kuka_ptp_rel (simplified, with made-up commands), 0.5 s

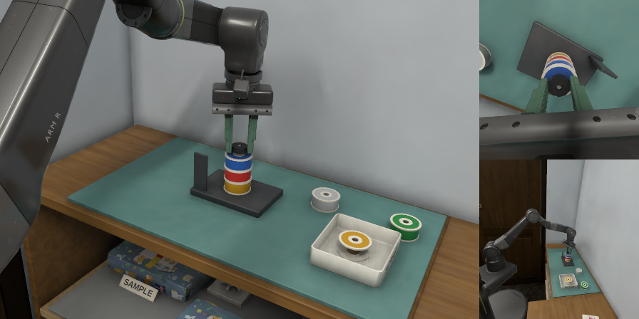R joints 45 56 49 0 75 -22, 483 -520 901, 0 0 -100, 39 92 0, 31. Torso joints 407. Base. Camera -321 -124 1311, 80 -40 -44, -42 -91 5

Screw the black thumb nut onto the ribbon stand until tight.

PTP_REL {A1 0.14, A2 0.11, A3 -0.22, A4 0.32, A5 0.10, A6 59.81}
GRIP(0.3)
